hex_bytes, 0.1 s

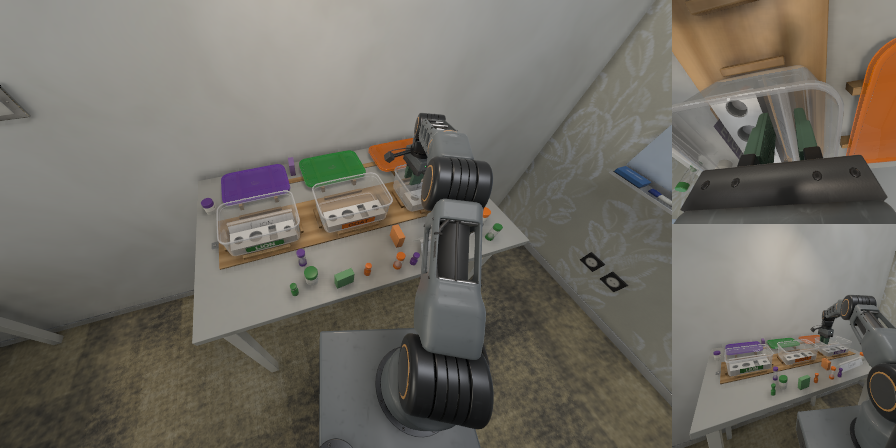R 263 577 649, 0 100 0, -30 0 95, 26. Base. Head -2 52. Camera 642, 0 79 61, 100 0 0

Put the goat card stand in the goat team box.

83671B76D7FF7FF7E3B7D800800800800800
